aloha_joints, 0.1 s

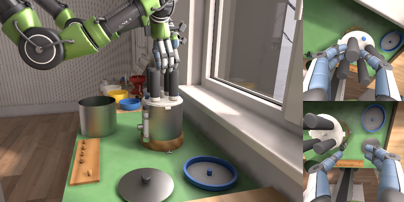R joints 1 29 93 47 -112 104, 625 -147 345, 11 5 -99, 10 -99 -4, 53, tips 0 -35 145, 12 34 146, -12 35 146. L joints -11 39 68 34 -86 124, 699 34 303, 0 0 -100, 32 -95 0, 28, tips 0 22 145, 12 -23 146, -12 -23 146. Torso joints 706. Base. Camera 450 -850 452, 18 94 -29, 98 -19 -1
[-0.196, 0.684, 1.193, 0.597, -1.494, 2.162, 0.22, 0.000, 0.022, 0.145, 0.012, -0.023, 0.146, -0.012, -0.023, 0.146, 0.013, 0.501, 1.628, 0.824, -1.960, 1.813, 0.42, 0.000, -0.035, 0.145, 0.012, 0.034, 0.146, -0.012, 0.035, 0.146, 0.706, 0.000, 0.000, 0.000]

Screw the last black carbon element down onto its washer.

[-0.195, 0.687, 1.186, 0.605, -1.507, 2.138, 0.10, 0.000, 0.015, 0.143, 0.012, -0.017, 0.144, -0.012, -0.017, 0.144, 0.013, 0.501, 1.629, 0.823, -1.959, 1.814, 0.44, 0.000, -0.037, 0.146, 0.012, 0.035, 0.147, -0.012, 0.035, 0.147, 0.706, 0.000, 0.000, 0.000]
